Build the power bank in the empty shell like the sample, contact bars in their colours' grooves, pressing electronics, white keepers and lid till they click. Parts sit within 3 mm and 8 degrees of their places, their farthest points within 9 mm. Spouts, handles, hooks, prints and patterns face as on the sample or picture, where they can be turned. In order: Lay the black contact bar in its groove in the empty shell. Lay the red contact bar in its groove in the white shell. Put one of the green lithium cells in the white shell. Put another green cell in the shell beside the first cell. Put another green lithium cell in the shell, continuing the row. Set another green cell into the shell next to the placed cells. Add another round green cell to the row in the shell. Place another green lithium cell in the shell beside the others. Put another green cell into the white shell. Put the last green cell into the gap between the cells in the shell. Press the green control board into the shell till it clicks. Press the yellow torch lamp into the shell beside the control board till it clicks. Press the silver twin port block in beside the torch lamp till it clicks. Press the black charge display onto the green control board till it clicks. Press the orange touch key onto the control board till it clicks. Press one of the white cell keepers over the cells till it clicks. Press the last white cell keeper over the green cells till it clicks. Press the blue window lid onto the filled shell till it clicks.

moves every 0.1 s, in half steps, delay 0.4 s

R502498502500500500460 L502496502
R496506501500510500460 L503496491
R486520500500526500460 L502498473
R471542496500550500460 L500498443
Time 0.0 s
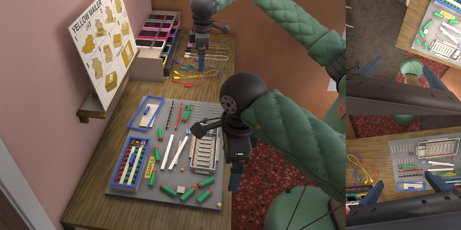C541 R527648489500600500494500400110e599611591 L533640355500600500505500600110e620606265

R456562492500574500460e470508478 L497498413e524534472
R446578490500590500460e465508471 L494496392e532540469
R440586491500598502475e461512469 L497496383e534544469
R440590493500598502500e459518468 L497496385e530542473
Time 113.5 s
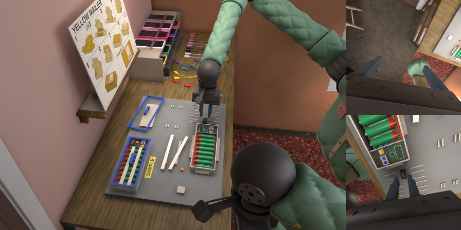C541 R534705474500600500403500525022e589609580 L531639310500600500505500600110e636624252

R502512502498502500500
R502524500498504500500
R502530502500502500500
R502526502
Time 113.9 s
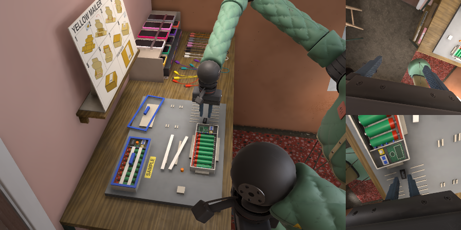C541 R534705474500600500403500525022e589609581 L531639310500600500505500600110e636624252

R502516502
R502506502
hold
hold
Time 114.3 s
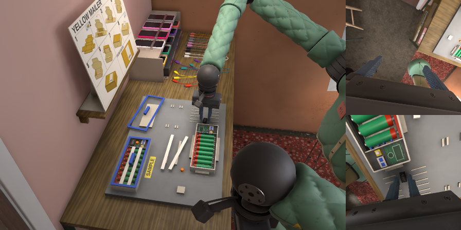C541 R534710474500600500404500527022e588612581 L531639310500600500505500600110e636624252

hold
R502498502500500500496
hold
R502498502500500500496
hold
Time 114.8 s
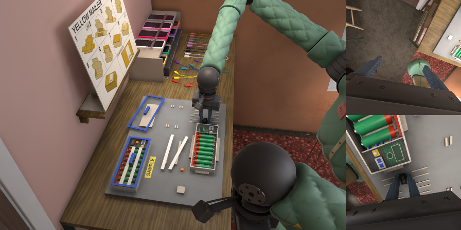C541 R534712474500600500404500527022e587613580 L531639310500600500505500600110e636624252

R502496502500500500496
hold
R502486500500500500496
R502464500e501486494
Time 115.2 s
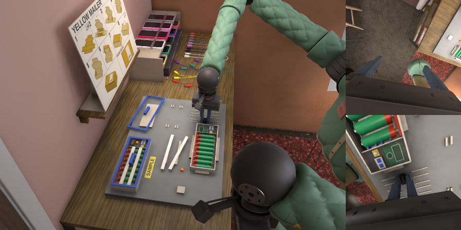C541 R534712474500600500404500527015e587613580 L531639310500600500505500600110e636624252

R502450502500504500500e507478495
R500446500500512502500e507478495
R499462496500530500500e498484488
R499480492500558500500e493478479
R498492488500580500500e489474469
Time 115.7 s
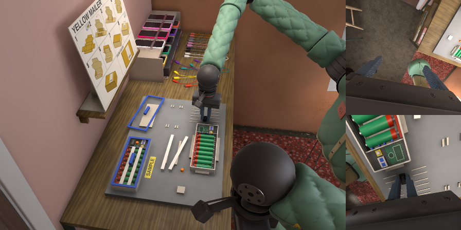C541 R534708474500600500404500527015e588611580 L531639310500600500505500600110e636624252

R496496484500590500500e487474466
R495494482500598500500e486470462
R498496484500598502500e488470461
R498496484500600502500e490468459
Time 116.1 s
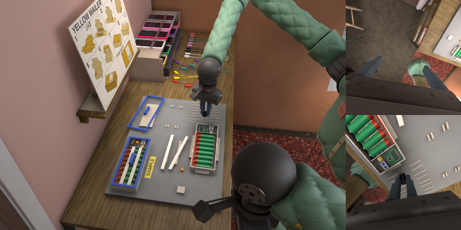C541 R534701472500600500417500555015e590606579 L531639310500600500505500600110e636624252

R498498484500598500500e490468457
R496498484500600500500e489464451
R496500484500600500500e489466451
R496498484500598500500e490466449
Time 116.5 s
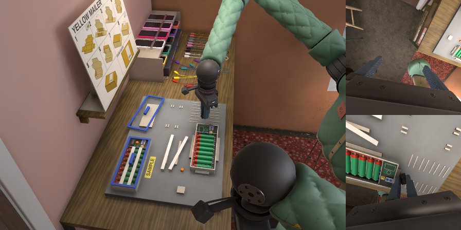C541 R532701468500600500473500596015e589598572 L531639310500600500505500600110e636624252

R498498484500600500500e492464445
R498500484500598502500e491464443
R496502484500598502500e493462438
R496504484500600500500e492462432
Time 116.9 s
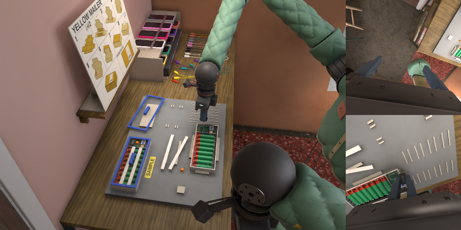C541 R531701465500600500545500589015e589590564 L531639310500600500505500600110e636624252

R496508484500598500500
R498508486500582500500
R501506492500558500500
R500500498498534500500
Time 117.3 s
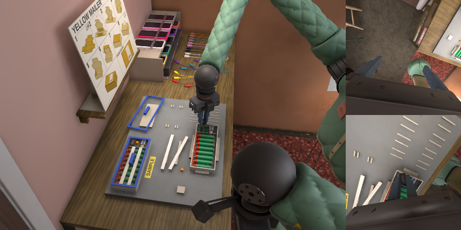C541 R530702461500600500593500537015e589580553 L531639310500600500505500600110e636624252

R502498500
R502498502500502500500
hold
hold
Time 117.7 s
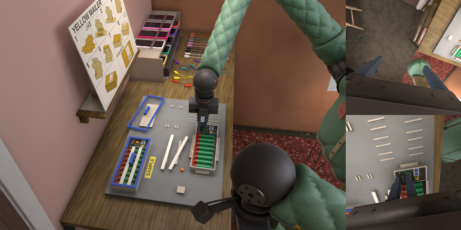C541 R529704458500600500599500484015e590573541 L531639310500600500505500600110e635624252

R502498502
hold
R503504504
R502516502
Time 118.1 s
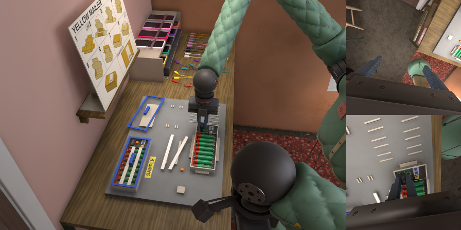C541 R529704458500600500598500481015e590572540 L531639310500600500505500600110e635624252

R502520502
R500514502
R500506500
hold
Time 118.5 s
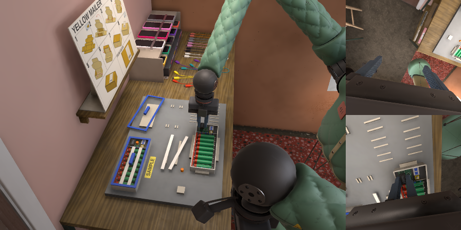C541 R529705458500600500598500481015e589572540 L531639310500600500505500600110e636624252

R504498501
hold
hold
R504498499500500500510
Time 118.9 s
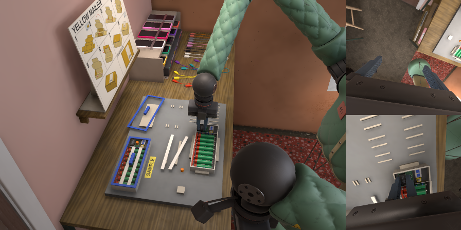C541 R529708458500600500598500481015e588574539 L531639310500600500505500600110e635624252

R504498499500500500504
R502492502
R498486502
R500484502
R502488502
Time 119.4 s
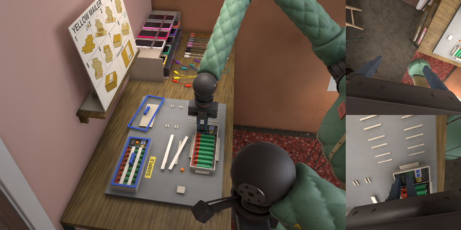C541 R529708458500600500598500481022e588574538 L531639310500600500505500600110e636624252

hold
hold
hold
hold
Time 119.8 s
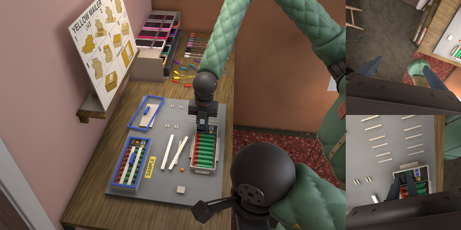C541 R529707458500600500598500481019e588573539 L531639310500600500505500600110e635624252

hold
R502498502500500500496
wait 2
R502498502500500500496
hold
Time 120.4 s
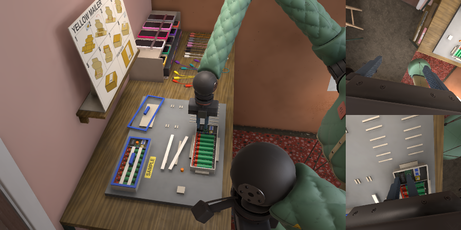C541 R529706458500600500598500481019e589573539 L531639310500600500505500600110e635624252

R502496502498500500497
hold
hold
R500498502
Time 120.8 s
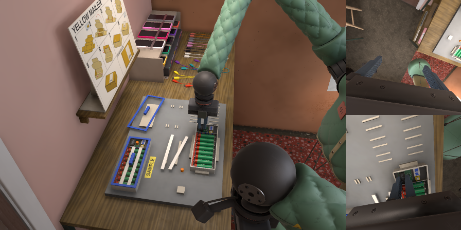C541 R529706458500600500598500481011e589573539 L531639310500600500505500600110e635624252

R498500502
R499504504
R501512504500500502504
R502516502500500502504
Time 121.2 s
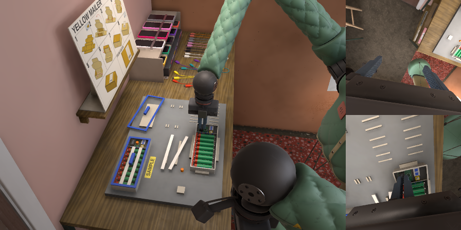C541 R529706458500600500598500481005e589573540 L531639310500600500505500600110e636624252

R502522502500500500504
R502530502500500498497
R502538502
R504540501
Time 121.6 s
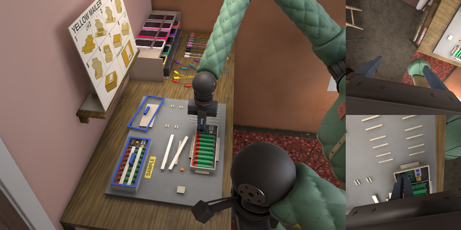C541 R529707458500600500598500481005e588574539 L531639310500600500505500600110e636624252

R500540502500500500504
R500532502
R500518502
R500504502
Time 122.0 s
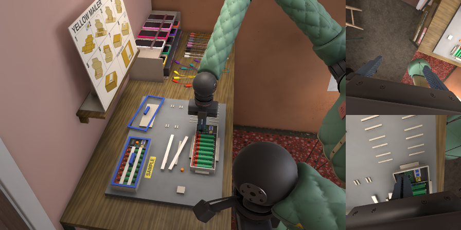C541 R529707458500600500598500481003e587574539 L531639310500600500506500600110e635624252

R500490502
R500482502
hold
hold
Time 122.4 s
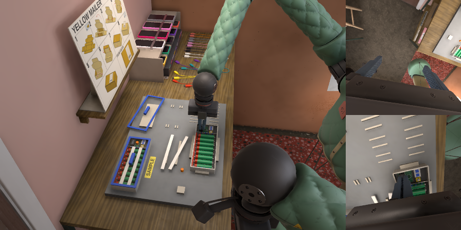C541 R529707458500600500598500482003e587574539 L531640310500600500505500600110e635624252

hold
hold
R500482502500498500515
R499466494500494500500
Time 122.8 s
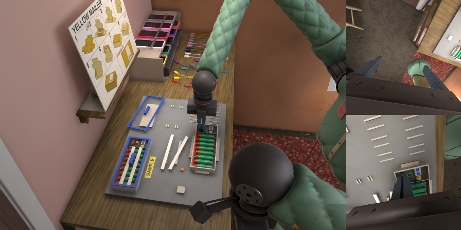C541 R528706458500600500598500482003e589573539 L530639310500600500505500600110e635624252

R490464471500478500500
R478478445500458500500
R463486413500434500500
R453492390500416500500
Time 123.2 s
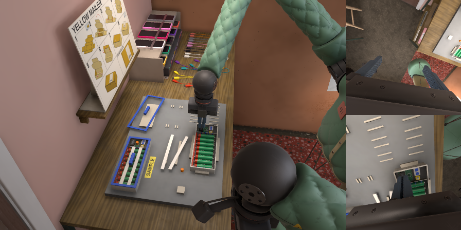C541 R529704458500600500598500482003e589573540 L531639310500600500505500600110e635624252

R450500380500410500500
R452506380498408500500
R455512385498412502500
R457518391498416502500
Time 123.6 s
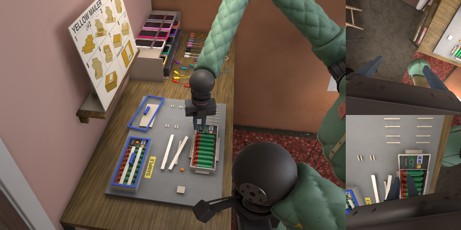C541 R524699447500600500599500512018e584577536 L531639310500600500505500600110e636624252

R468522422500440502500
R481522454498464500500
R493510481498482500500
R499502496
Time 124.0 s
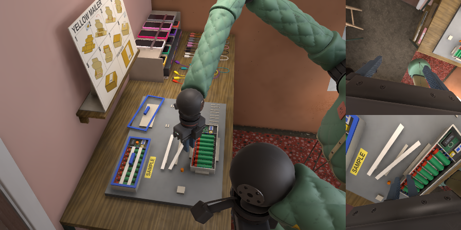C541 R513700421500600500571500571018e569592522 L530639310500600500505500600110e635624252

hold
hold
hold
hold
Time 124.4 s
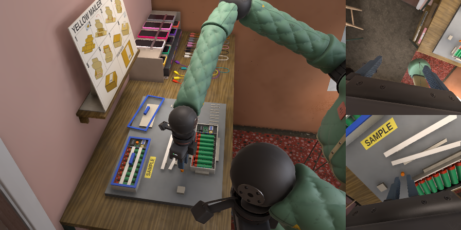C541 R508705409501600500545500589018e562601514 L531639310500600500506500600110e635624252

R500518502e489516483
R500536502
R502534502
R502518502
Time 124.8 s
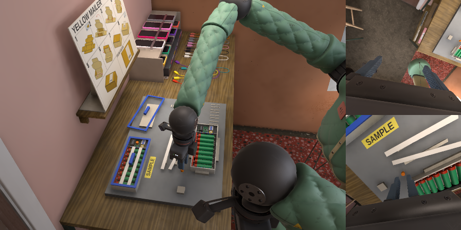C541 R508705409500600500545500590018e562601513 L531639310500600500505500600110e636624252

hold
hold
hold
hold
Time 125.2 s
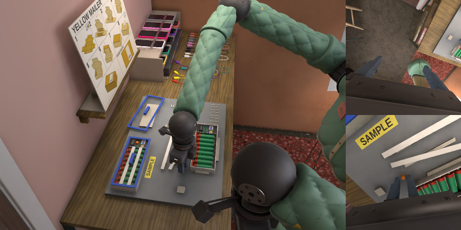C541 R507711409500600500545500589018e560603512 L531639310500600500505500600110e636624252

R502498502500500500494
hold
hold
R502496502500500502496
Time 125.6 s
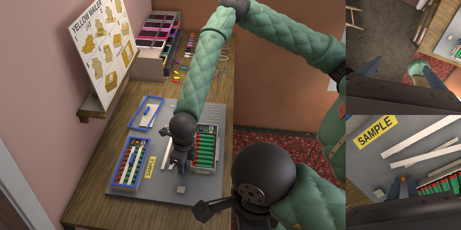C541 R507712409500600500545500589018e560603512 L531639310500600500505500600110e636624252

hold
R502496502500500500497
hold
R500498502500500500497
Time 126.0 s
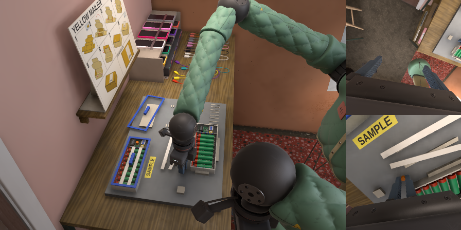C541 R507712409500600500545500589010e560603512 L531639310500600500505500600110e636624252

R500494502500500500504
R502478502
R502458502
R505446507
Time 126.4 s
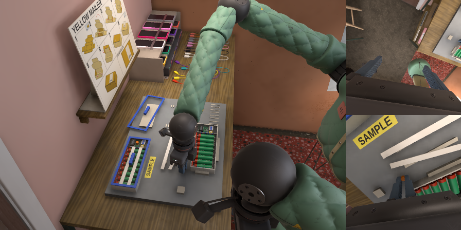C541 R507712409500600500545500589009e560603512 L531639310500600500505500600110e636624252

R511446517500498500500
R525460543500494500500
R539472571498488500500
R551484596498484500500
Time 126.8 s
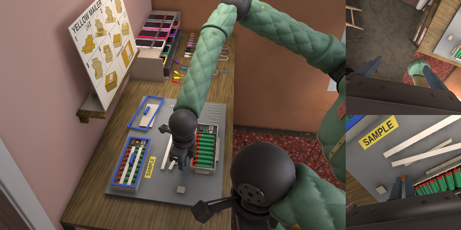C541 R507706409500600500545500589010e561601512 L531639310500600500505500600110e636624252

R559488611500482500500e532490594
R561496610502482498500e536494594
R561502610502482498500e536504596
R558510607502482500500e536512594
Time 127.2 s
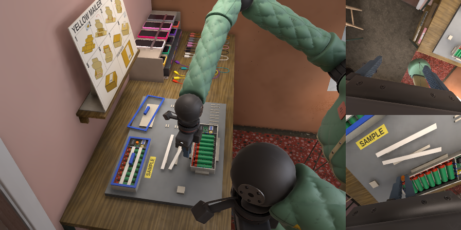C541 R513699420499600500539501592010e566596522 L531639310500600500506500600110e635624252

R556516603500484500500e535516588
R544514578500488500500e525516563
R528510550500492500500e513514536
R513510522
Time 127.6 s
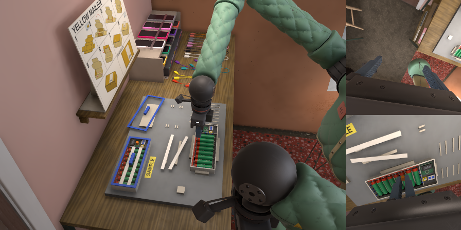C541 R526699443500600500526500596010e575593545 L531639310500600500505500600110e636624252

R505510505
hold
R502500502
R503498504500498500500
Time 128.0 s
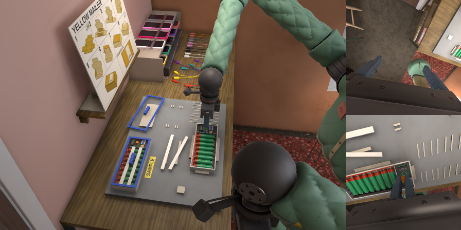C541 R533702457499600500519501598010e583595561 L531639310500600500505500600110e636624252

hold
R502496502500500500500
hold
hold
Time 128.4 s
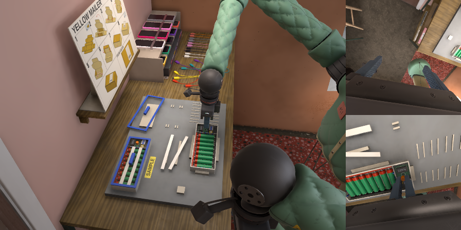C541 R533704457500600500519500598010e583595562 L531639310500600500505500600110e636624252

hold
R500510502
R500522502
R502522502
R502514500
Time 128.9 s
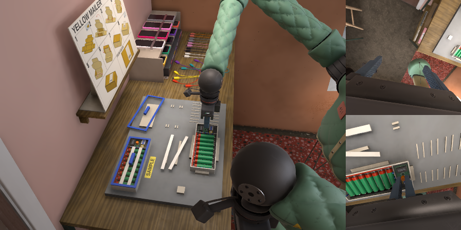C541 R533704457500600500518500598010e583595562 L531639310500600500505500600110e636624252

R502510502
R502512502
R502518502
R502526502
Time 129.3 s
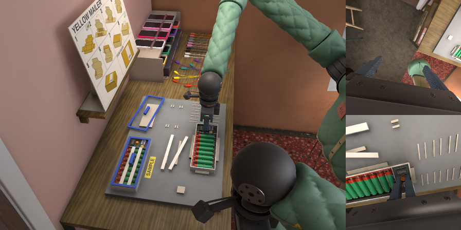C541 R533707457500600500518500598010e582597561 L531639310500600500505500600110e636624252

hold
R502522502
R502506502
R502494502
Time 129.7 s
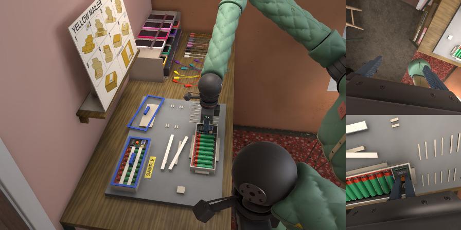C541 R533708457499600500518500598010e581598561 L531639310500600500505500600110e635624252

R502490502
hold
hold
hold
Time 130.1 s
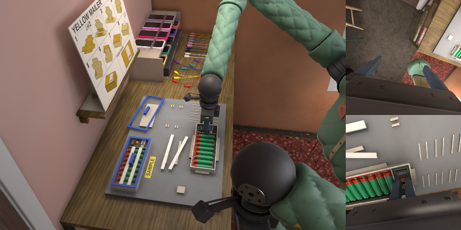C541 R533709457500600500518500598010e581598561 L531639310500600500505500600110e635624252

hold
R502496502500500500510
R502496502500500500509
hold
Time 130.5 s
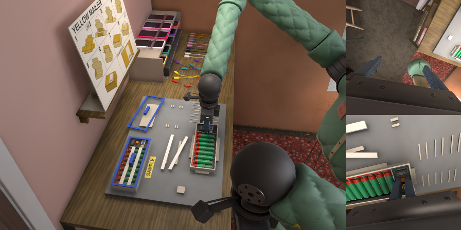C541 R533708457500600500518500598010e581598561 L531639310500600500505500600110e636624252

hold
hold
hold
hold
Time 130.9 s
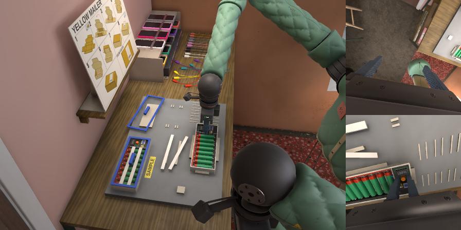C541 R533708457500600500518500598019e581598561 L531639310500600500505500600110e636624252

R502480502
R500464498500496500500e501492494
R486464486498480500500e489500483
R471472470500460500500
R450484451500436500500
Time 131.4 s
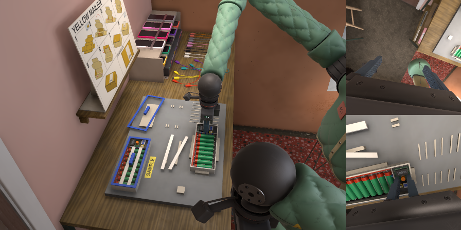C541 R533708457500600500518500598019e581598561 L531639310500600500505500600110e636624252

R436490435500416500500
R429498428500406500500e436554435
R429502428498404500500e437556427
R431506429498404500500
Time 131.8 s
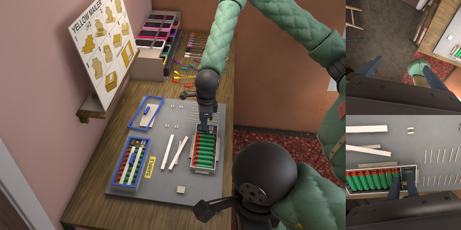C541 R529701452500600500497500600019e580597559 L531639310500600500505500600110e636624252

R436512435498412502500
R454516452498436502500
R473516470500458502500
R488510488500478502500
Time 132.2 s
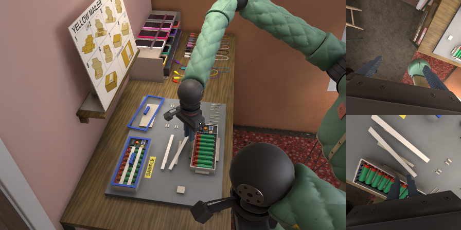C541 R513702437501600500434500575019e569606547 L530639310500600500505500600110e635624252

R498502498
hold
hold
hold
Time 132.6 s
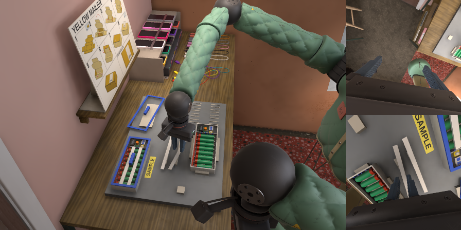C541 R504705427500600500409500541019e561616537 L531639310500600500506500600110e636624252

R502514500
R502528500
R502524502
R500510502
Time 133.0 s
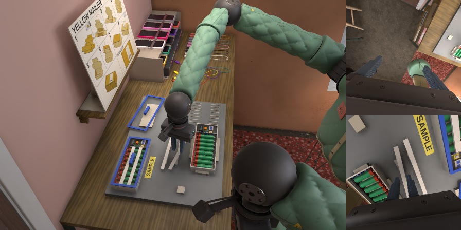C541 R504706427500600500409500540019e560617536 L531639310500600500505500600110e636624252

R502502502e494506487
hold
hold
hold
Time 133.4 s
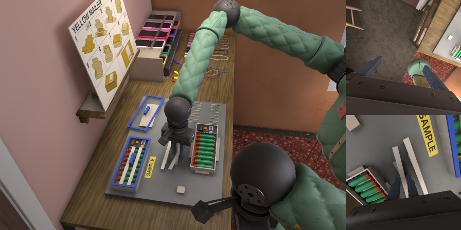C541 R504710427500600500409500540019e559619536 L531639310500600500505500600110e636624252

R501496504500500500494
hold
hold
R502498502500500500496
